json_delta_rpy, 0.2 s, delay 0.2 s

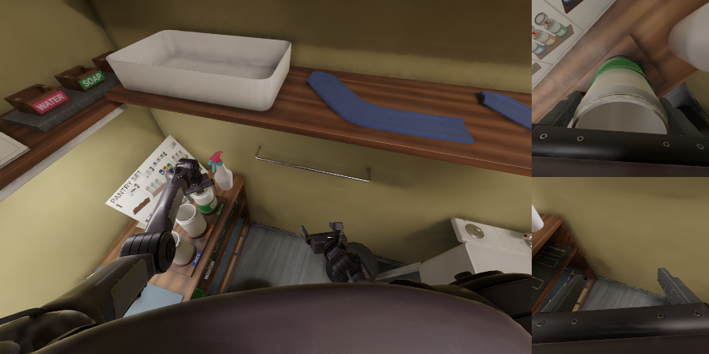R 363 -238 986, 78 0 -62, 0 -100 0, 104. L 613 238 910, 0 0 -100, 36 -93 0, 108. Base. Head -7 53. Camera 130 -10 1649, 60 -7 -80, -12 -99 0

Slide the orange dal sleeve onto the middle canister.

{"left": {"position": {"x": 0.2, "y": 0.1, "z": 34.1}, "rotation": {"roll": 0.0, "pitch": 0.0, "yaw": 0.2}}}
